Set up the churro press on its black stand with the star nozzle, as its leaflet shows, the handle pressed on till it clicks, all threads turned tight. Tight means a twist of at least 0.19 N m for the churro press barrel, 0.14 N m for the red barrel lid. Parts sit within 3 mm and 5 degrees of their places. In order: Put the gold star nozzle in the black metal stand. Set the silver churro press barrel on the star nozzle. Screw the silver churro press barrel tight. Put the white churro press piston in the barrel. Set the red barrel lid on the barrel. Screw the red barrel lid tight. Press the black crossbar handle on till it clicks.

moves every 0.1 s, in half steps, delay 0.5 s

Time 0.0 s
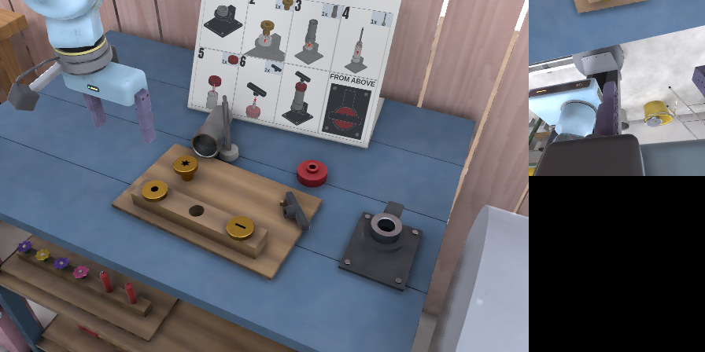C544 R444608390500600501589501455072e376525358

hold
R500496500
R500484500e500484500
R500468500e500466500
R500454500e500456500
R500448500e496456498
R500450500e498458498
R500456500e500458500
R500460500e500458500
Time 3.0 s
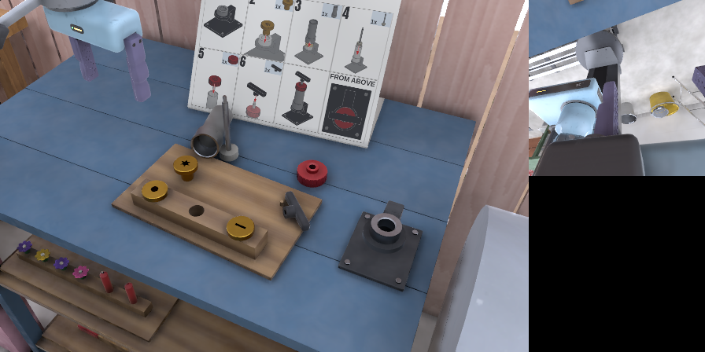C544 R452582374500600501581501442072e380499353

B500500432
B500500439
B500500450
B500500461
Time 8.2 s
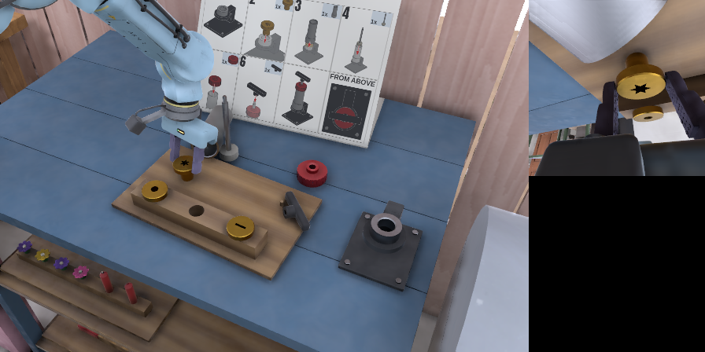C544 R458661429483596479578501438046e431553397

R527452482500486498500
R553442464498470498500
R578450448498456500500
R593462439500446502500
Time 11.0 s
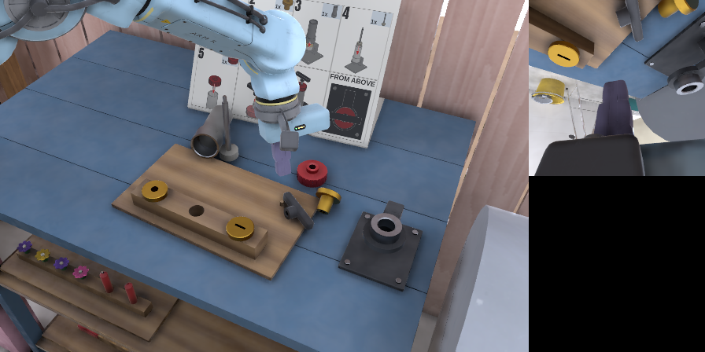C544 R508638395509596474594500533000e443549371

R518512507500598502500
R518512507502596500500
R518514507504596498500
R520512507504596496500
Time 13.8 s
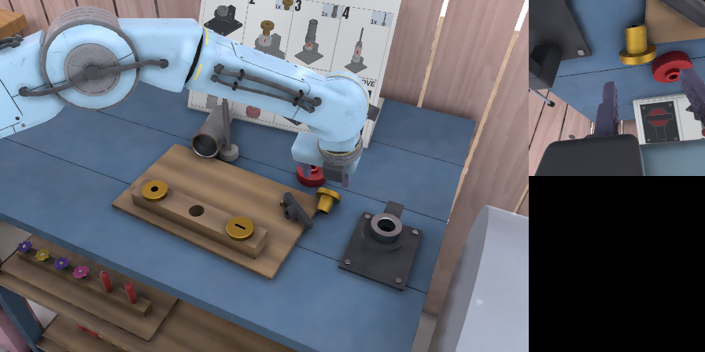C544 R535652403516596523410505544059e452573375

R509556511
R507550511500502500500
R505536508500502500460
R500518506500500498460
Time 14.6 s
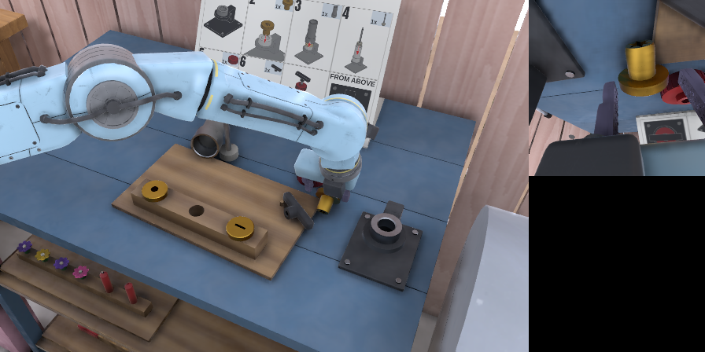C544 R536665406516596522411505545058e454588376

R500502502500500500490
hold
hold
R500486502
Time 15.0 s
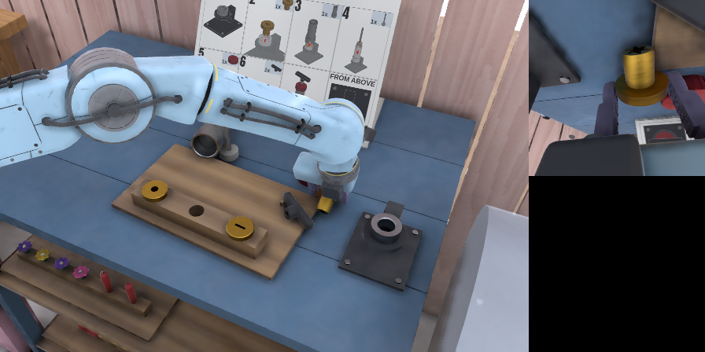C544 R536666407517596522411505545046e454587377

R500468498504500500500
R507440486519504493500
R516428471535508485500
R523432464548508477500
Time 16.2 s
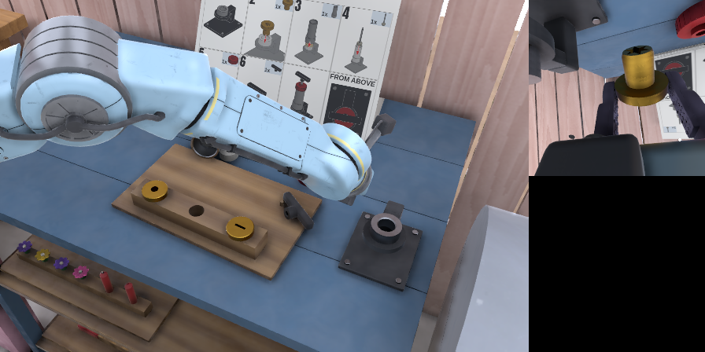C544 R542646397540571558417502555046e456566351

R519486461534506474500
R516494467526506480500
R509500483515504489500
hold
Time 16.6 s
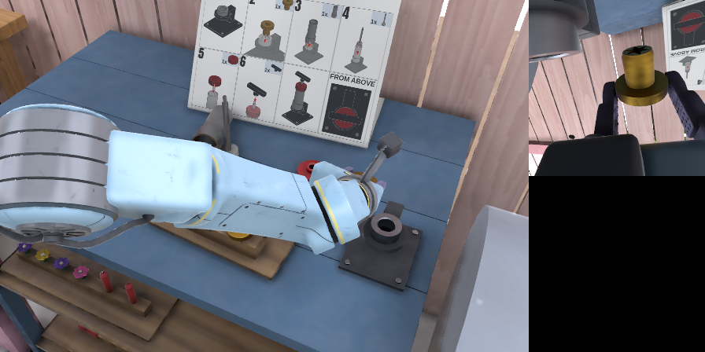C544 R547639389555541572420500561046e457572326

hold
R512502475
R523504454498500502500
R519504463
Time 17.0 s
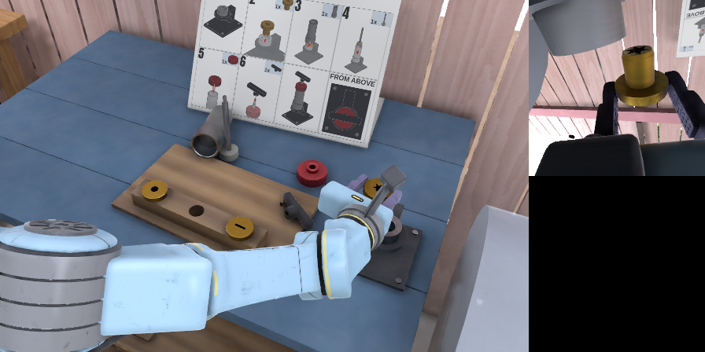C544 R551637381563514576423500564046e456590308

R505506488
R500512500
R500516500
R500520500
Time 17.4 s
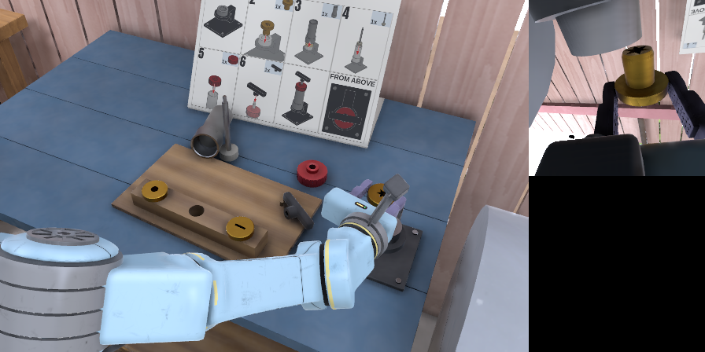C544 R553638377564514576423500564046e456590308

R500524500
R500526500
R498526500
R498522500
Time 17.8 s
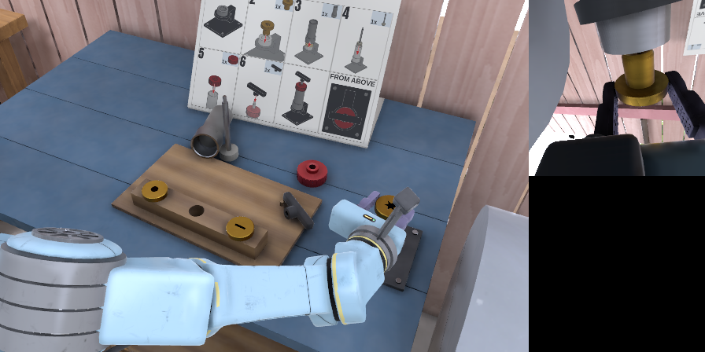C544 R554640374563515576423500564046e456591309

R500516500
R500510500
hold
hold
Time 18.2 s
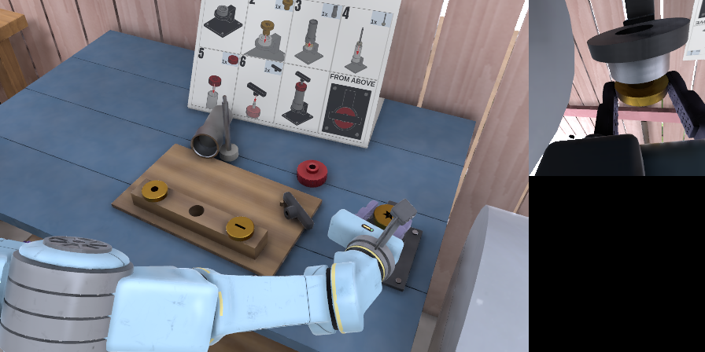C544 R554645374563515576423500564046e457595309

R502504498500500500513
R504502494
R504500496
hold
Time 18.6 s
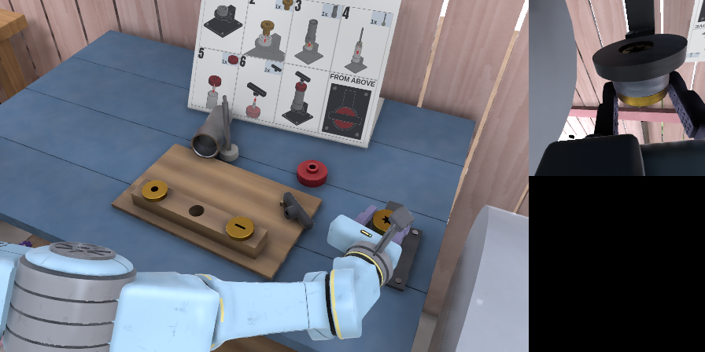C544 R554647374564514576423500564046e457598310

hold
hold
hold
hold
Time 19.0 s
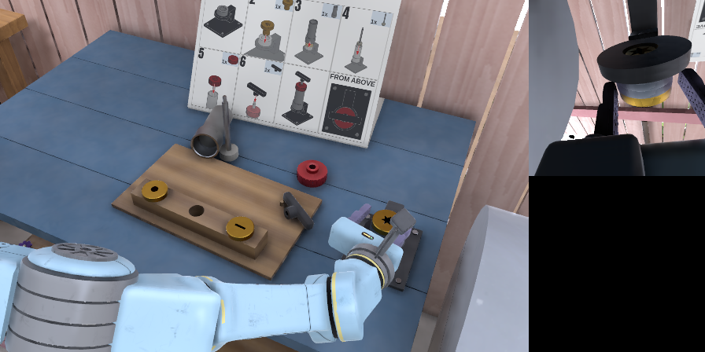C544 R555648374564514576423500564059e457598310

R500484500
R498466502498500502505
R487446515494498506500
R471434534487496509500
R454434557481496513500
R440440574475496518500
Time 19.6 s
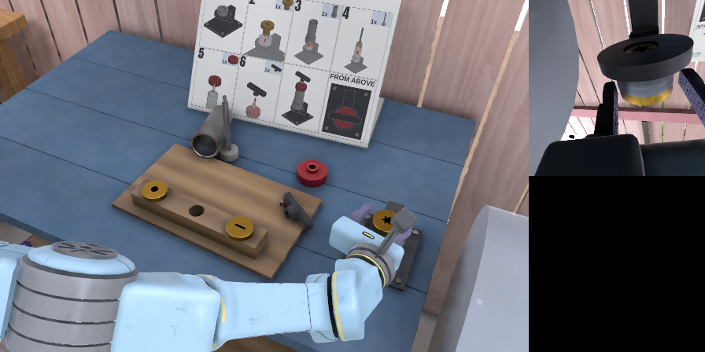C544 R555647374564514576423500564059e457598310

R432448581470494520500
R432452581471494518500
R430462583469494518500
R427472587469494518500
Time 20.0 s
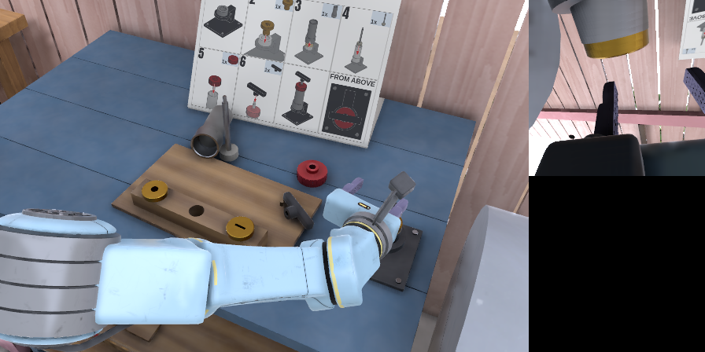C544 R549633381561525575422501563064e455579310

R425480589469494516500e454406633
R426488585469494514500e450426631
R428494583469494514500e448444629
R430500583469494514500e444458628
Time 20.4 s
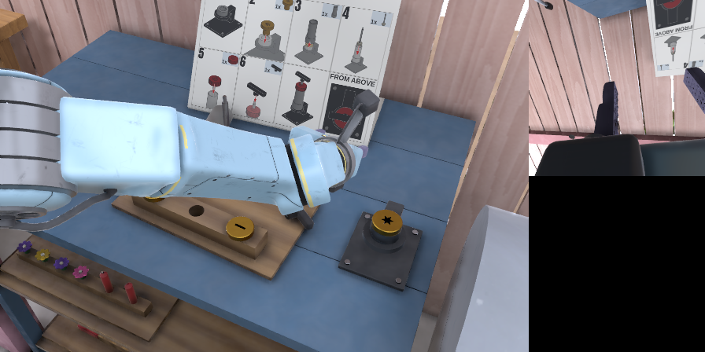C544 R536624396554546571420503559064e452560320

R430504583469494512500e442472628
R428504585469494510500e437480626
R428502585469494510500e437492616
R428502585467494510500e440502604
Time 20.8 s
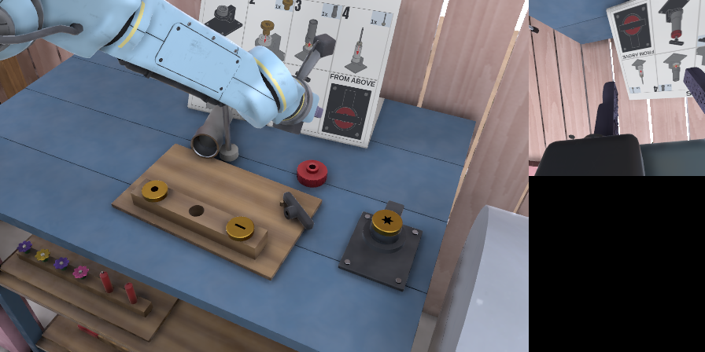C544 R518620417543569558416507553064e440537353

R426508585465492509500e438514606
R425518587463492507500e436528612
R430538579459490507500
R439564566455488507500
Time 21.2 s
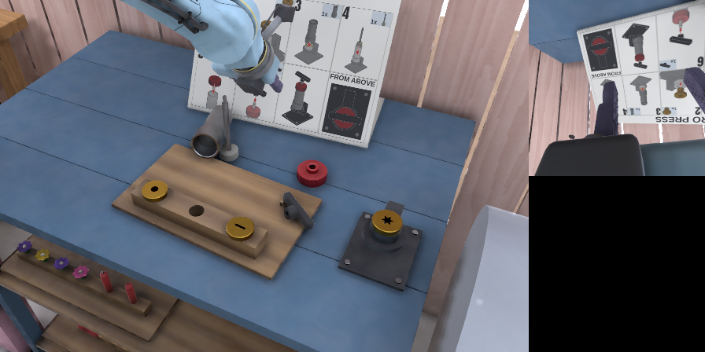C544 R503621435534583543412512547064e428533379

R454586547455488507500
R474598528460490505500
R489586509470492502500
R496562500480494501500
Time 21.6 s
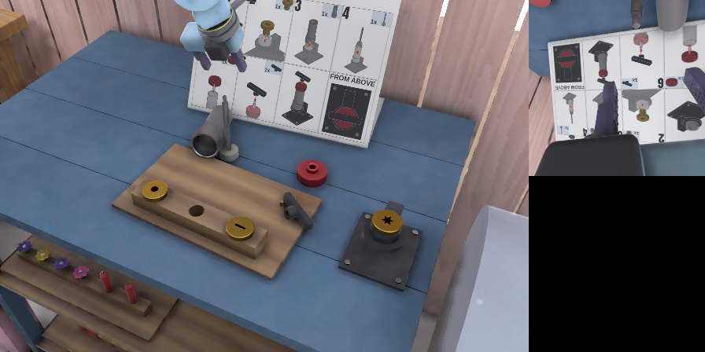C544 R487625453527594521409518536064e415538401

R498532498490496501500
R500512498
hold
R500500500500500500500
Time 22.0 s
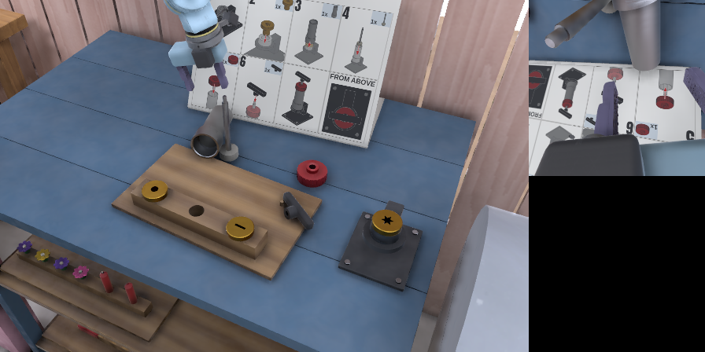C544 R480644460523597494406523523064e412558417

hold
R500506500
R502514498
R504528494498500500500
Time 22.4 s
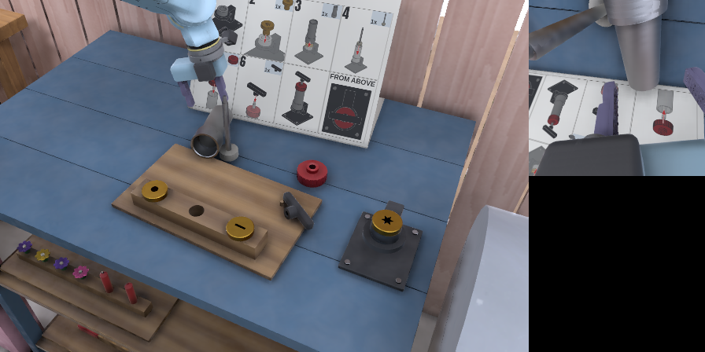C544 R480648460522597490405524520064e412562419

R507542490
R507550490498500500500
R509548493
R508542497
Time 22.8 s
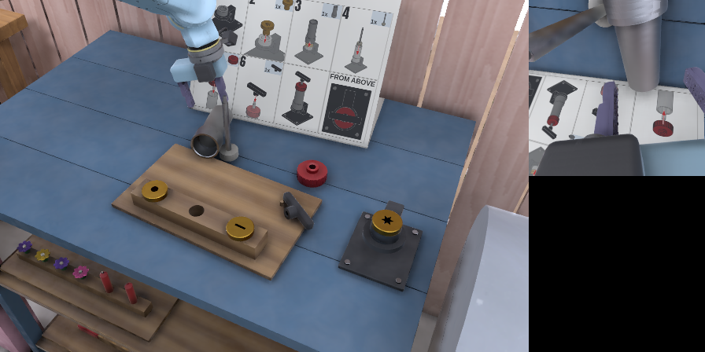C544 R480649460522597490405524520064e412562419

R506532496
R502522498500500500460
R496510500500500500460
R492506501500500500460
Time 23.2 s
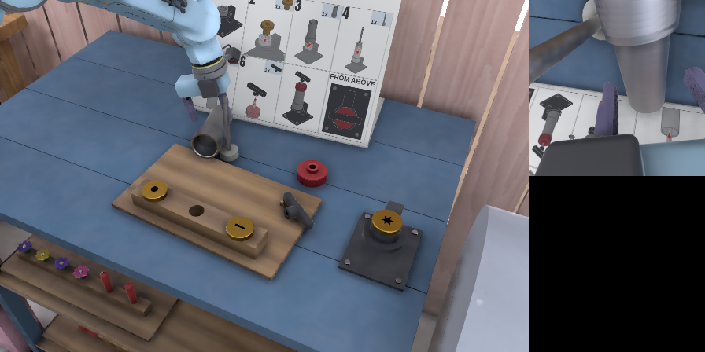C544 R481658458522597489405524520064e414567420

hold
hold
hold
R498500500500500500460
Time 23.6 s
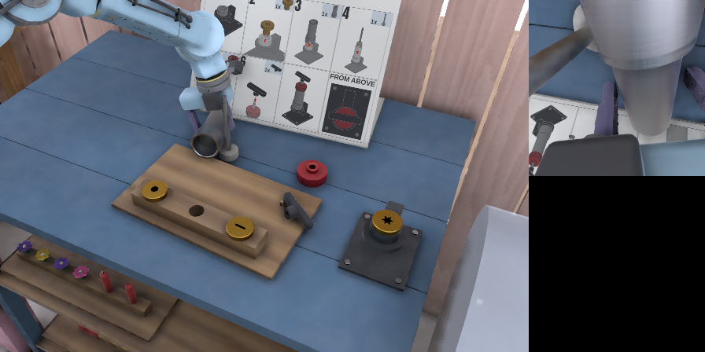C544 R482664457522597489405524520064e416573421

R500500500500500500460
R500500500500500502490
R500500500500500500490
R500500500500500500490
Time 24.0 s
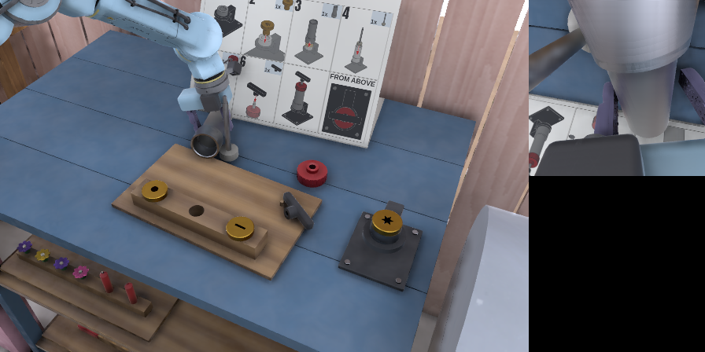C544 R482665458522597489405524520054e415573421

hold
hold
R492486501
R484468503
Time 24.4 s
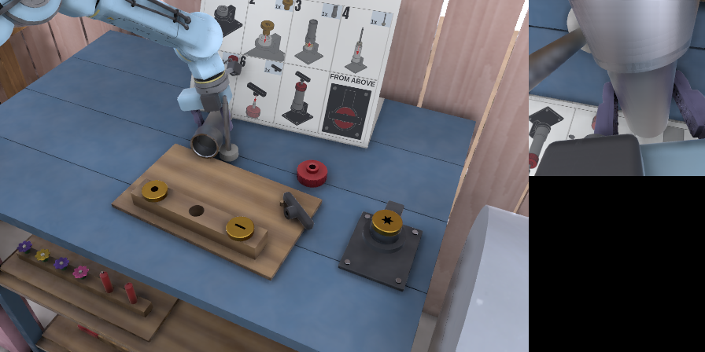C544 R482665458522597489405524520048e415573421

R473440506502500500500
R469418508506500502500e477426484
R475396508518500505500e489406465
R485384507529500508500e502396442
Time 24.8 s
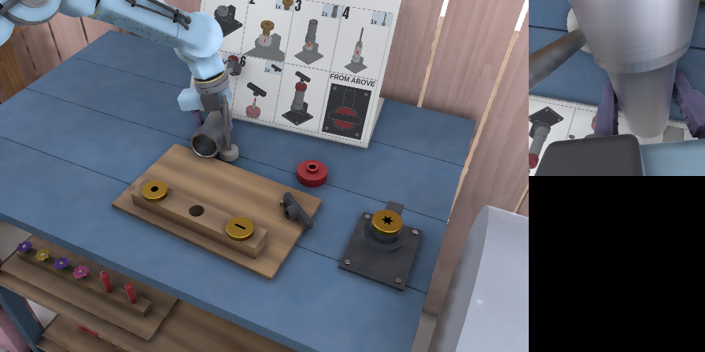C544 R481664458522597489405524520048e415572421

R494376502537500511500
R500378496541498511500
R518390477548498508500
R535410458550498506500
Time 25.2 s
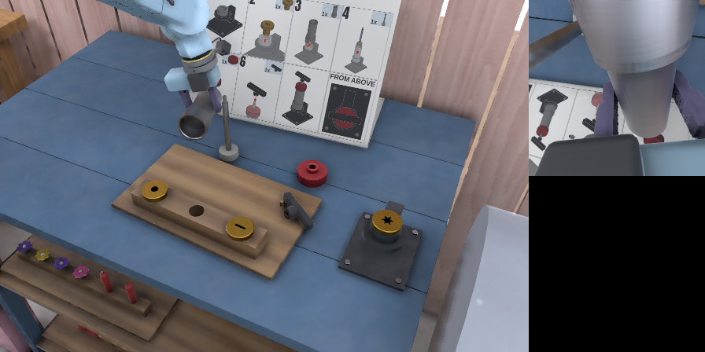C544 R475648459521598495405521521048e410556418

R553438440548498502500e546448387
R561464428546500495500e546470399
R566482423545502493500e549486403
R566490421539502493500e551500409
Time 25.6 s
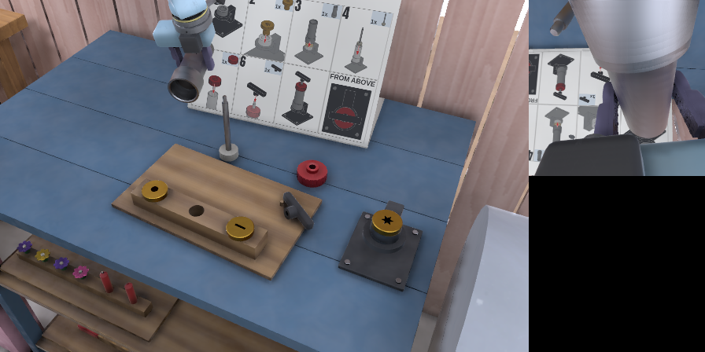C544 R475625459515597520403510524048e412540405

R568494421539502493500e552508414
R568498419539504491500e555518412
R570500417539506489500
R571506413539510489500
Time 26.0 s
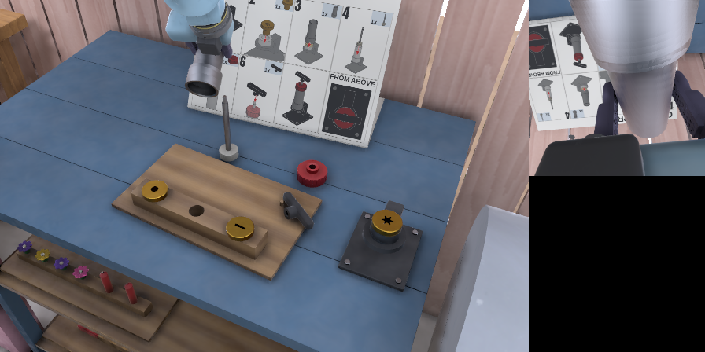C544 R488613444516581556403502526048e423527377

R575508409541514487500
R577512405541518485500
R579516404541522483500
R577522403540526481500
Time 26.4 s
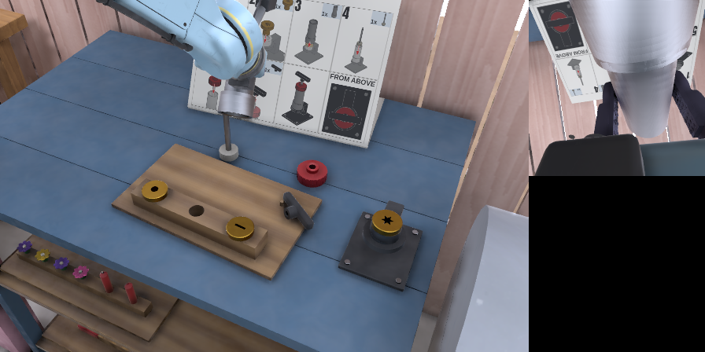C544 R503613426524561576404501529048e435531357

R575526403538528481500
R571526407534528480500
R567524413532526478500
R553520432523520482500
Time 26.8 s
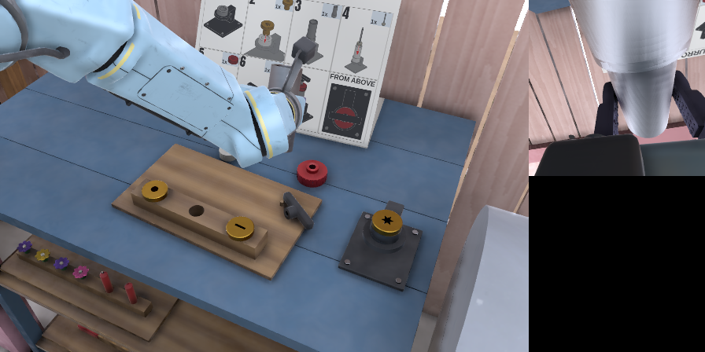C544 R519615406540533586409500542048e446543334

R533514456515514489500
R513504481506508494500
R504500494502502498500
hold
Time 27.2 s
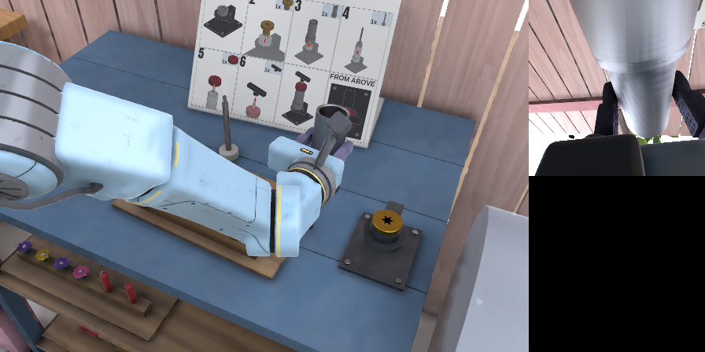C544 R533620388558507581419500558048e451556322

hold
hold
hold
R512500495
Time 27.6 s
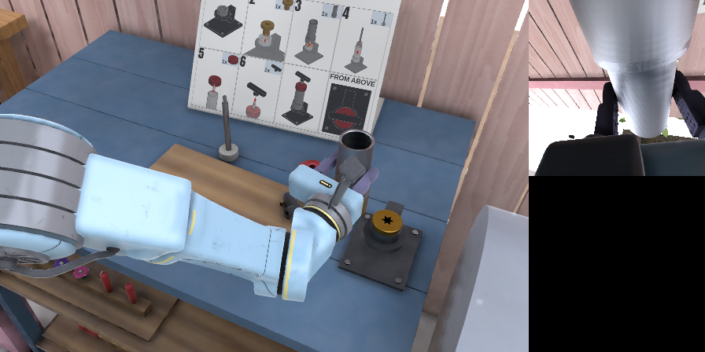C544 R540622379565495576424500565048e454568316

R529502490
R551506484
R564506481
R557504482
R537502487
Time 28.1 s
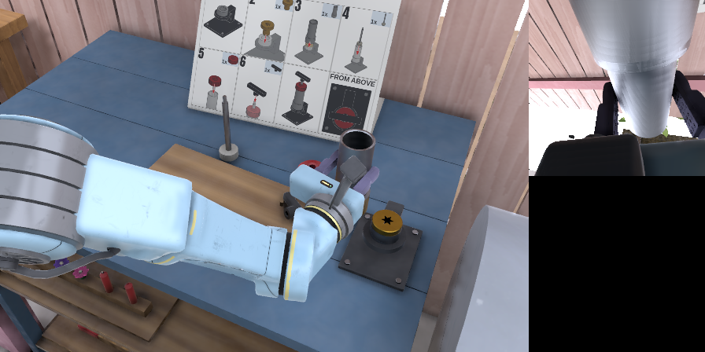C544 R540622379565495576424500565048e454568316

R519504493
R506506498
R500510500
R500512500
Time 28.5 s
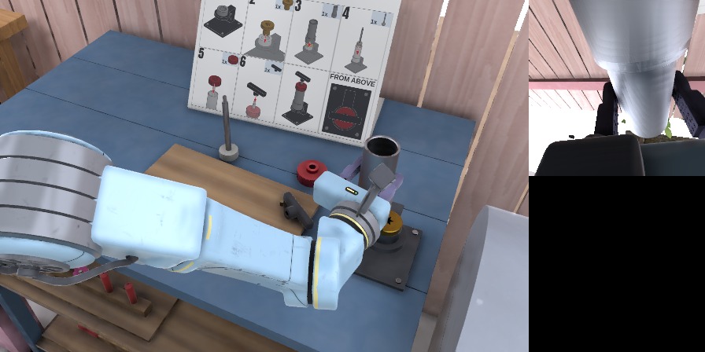C544 R550623376565495576424500565048e457574319

R500512500
R500510500
R498508500
R500508500
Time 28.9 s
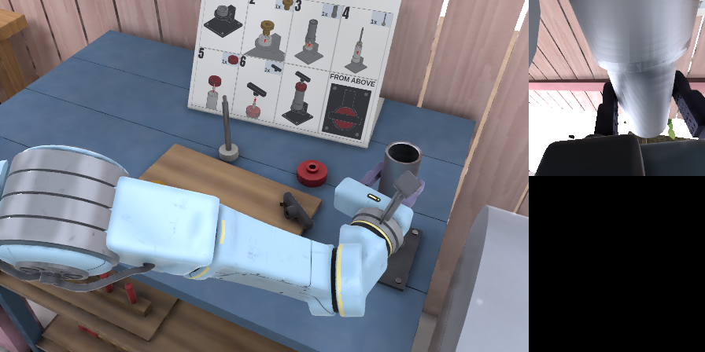C544 R555624375565495576424500565048e458579320

R500504500
hold
hold
R500508500
